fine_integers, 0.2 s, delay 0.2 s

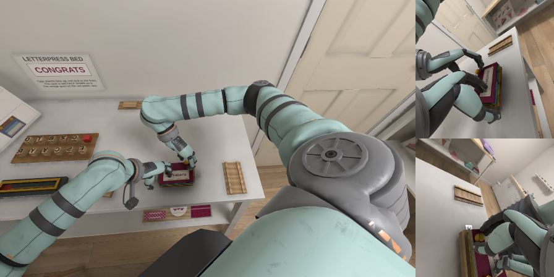R 369 -223 869, 0 0 -100, -98 -18 0, 26, tips 13 20 104, 18 59 105, 3 58 105. L 367 -120 862, 0 -3 -100, -7 100 -3, 52, tips 13 -7 104, 18 -71 105, 4 -72 105. Base. Head -40 49. Camera 90 -50 1415, 45 -42 -79, -64 -77 5
36916,-22258,86918,-24080,20146,-1,2567,1268,2021,10422,1775,5886,10493,327,5812,10474,36675,-12022,86192,-1120,31380,-411,5224,1280,-665,10437,1800,-7148,10532,352,-7150,10471,0,0,0,-6983,8501

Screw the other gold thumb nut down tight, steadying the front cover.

36916,-22404,86866,-17846,25855,-13,1371,1274,2606,10423,1785,5421,10531,328,5115,10472,36694,-11931,85448,-1102,31407,-2,5397,1292,-696,10435,1706,-7377,10526,352,-7350,10671,1,3,-1,-6972,8506
